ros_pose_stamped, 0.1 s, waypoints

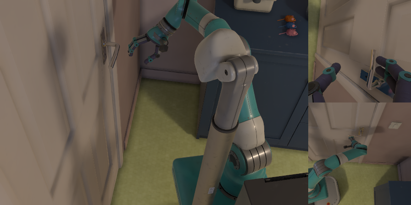R 465 267 1062, -11 67 -73, 3 74 67, 57, tips 0 -39 122, 10 33 123, -10 33 123. Camera -486 390 1984, 62 -12 -77, -16 -99 3
pose: {position: {x: 0.4649, y: 0.2668, z: 1.0617}, orientation: {x: 0.006, y: -0.931, z: -0.361, w: 0.057}}
gripper: {position: 0.0568}
thumb: {thumb_x: 0.0000, thumb_y: -0.0385, thumb_z: 0.1223}
index: {index_x: 0.0097, index_y: 0.0327, index_z: 0.1232}
middle: {middle_x: -0.0097, middle_y: 0.0327, middle_z: 0.1232}

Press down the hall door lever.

pose: {position: {x: 0.4961, y: 0.2939, z: 1.0510}, orientation: {x: 0.006, y: -0.905, z: -0.422, w: 0.063}}
gripper: {position: 0.0494}
thumb: {thumb_x: 0.0000, thumb_y: -0.0375, thumb_z: 0.1223}
index: {index_x: 0.0097, index_y: 0.0277, index_z: 0.1232}
middle: {middle_x: -0.0097, middle_y: 0.0277, middle_z: 0.1232}
